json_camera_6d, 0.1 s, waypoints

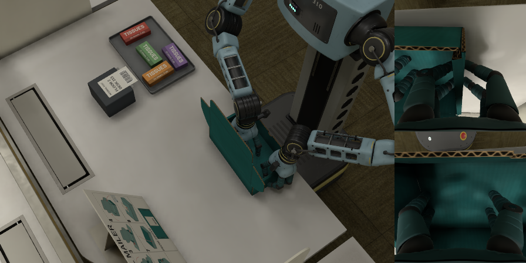R 150 35 1753, 2 49 87, 53 74 -42, 103, tips 18 -60 131, 19 59 132, -19 59 132, -19 -60 131. L 236 150 1675, -21 57 80, 53 75 -39, 3, tips 19 10 128, 19 -10 128, -19 -10 128, -19 9 129. Base. Camera 2316, -2 -49 -87
{"right": {"position": [0.150, 0.035, 1.753], "rotation": [0.850, -0.468, 0.243, 0.527, 0.736, -0.425], "gripper": 0.103, "thumb": [0.018, -0.060, 0.131], "index": [0.019, 0.059, 0.132], "middle": [-0.019, 0.059, 0.132], "ring": [-0.019, -0.060, 0.131]}, "left": {"position": [0.236, 0.150, 1.675], "rotation": [0.823, -0.336, 0.458, 0.527, 0.753, -0.395], "gripper": 0.003, "thumb": [0.019, 0.010, 0.128], "index": [0.019, -0.010, 0.128], "middle": [-0.019, -0.010, 0.128], "ring": [-0.019, 0.009, 0.129]}, "base": [0.000, 0.000, 0.000]}

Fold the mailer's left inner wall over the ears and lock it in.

{"right": {"position": [0.150, 0.039, 1.764], "rotation": [0.851, -0.462, 0.249, 0.524, 0.740, -0.420], "gripper": 0.102, "thumb": [0.018, -0.060, 0.132], "index": [0.019, 0.059, 0.132], "middle": [-0.019, 0.059, 0.132], "ring": [-0.019, -0.059, 0.131]}, "left": {"position": [0.235, 0.149, 1.675], "rotation": [0.825, -0.335, 0.455, 0.524, 0.755, -0.394], "gripper": 0.003, "thumb": [0.019, 0.010, 0.128], "index": [0.019, -0.011, 0.128], "middle": [-0.019, -0.011, 0.128], "ring": [-0.019, 0.010, 0.129]}, "base": [0.000, 0.000, 0.001]}
